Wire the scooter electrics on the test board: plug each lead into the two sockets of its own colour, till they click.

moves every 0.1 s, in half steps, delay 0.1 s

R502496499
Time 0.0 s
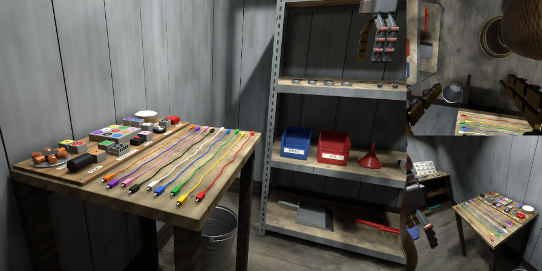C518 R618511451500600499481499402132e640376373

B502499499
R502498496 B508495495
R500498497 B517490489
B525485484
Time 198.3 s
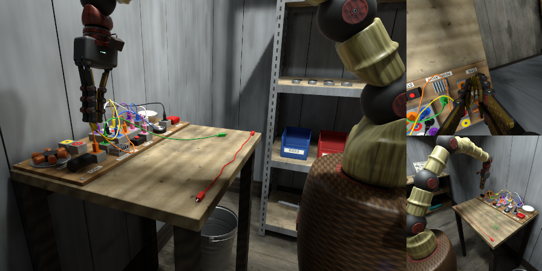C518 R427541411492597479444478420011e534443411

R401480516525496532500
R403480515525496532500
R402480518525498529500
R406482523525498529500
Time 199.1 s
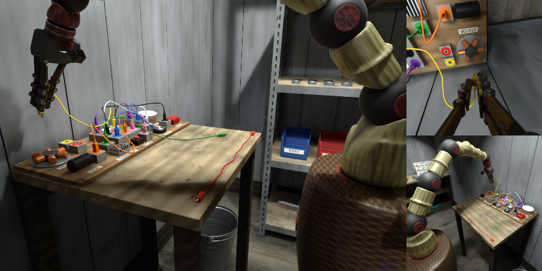C518 R392535424455589511456489411011e526450407

R541542569522496526500
R529564541520498522500
R517576522518500516500
R511570511514498515500
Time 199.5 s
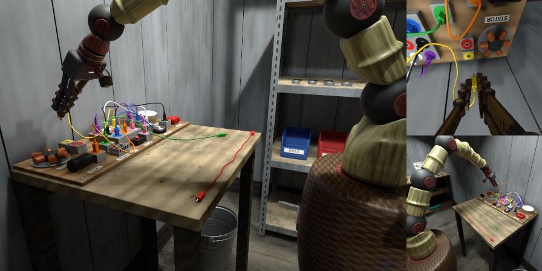C518 R398544436440577522459494409011e534444409

R511558504511498511500e482522496
R511546501507498509500e480524498
R507534499e480522500
R506520501e486522501
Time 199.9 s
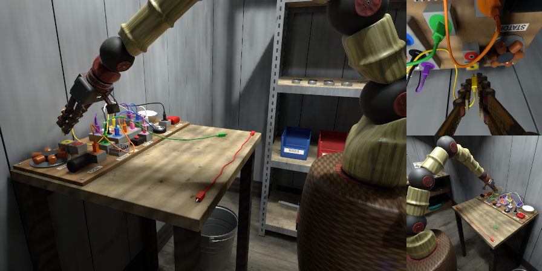C518 R399556437434570527461498408011e532447409

R504506502
hold
hold
hold
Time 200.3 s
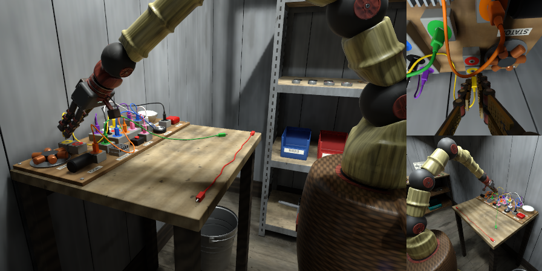C518 R399558437434570527461498408011e532449409

hold
hold
R506496501
hold
hold
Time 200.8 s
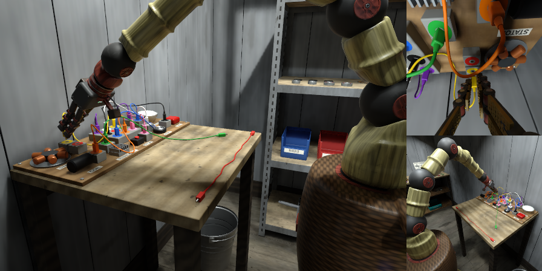C518 R400558437434570527461498408011e532449409

hold
R503500500
R504504502
R504508502
R504510502
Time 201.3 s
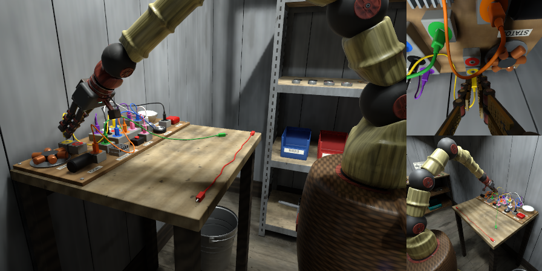C518 R400559437434570527461498408011e532449409

R504510502
R503512500
R503518500
R503524500
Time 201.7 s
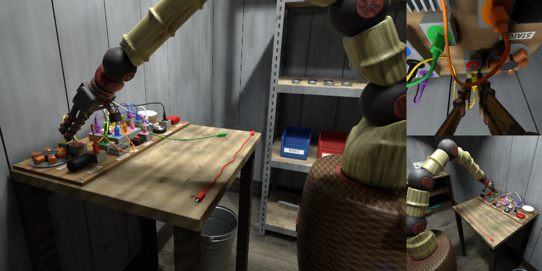C518 R400560437434570527461498408011e531451409

R506528501
R504536502
R504538502
R506534501
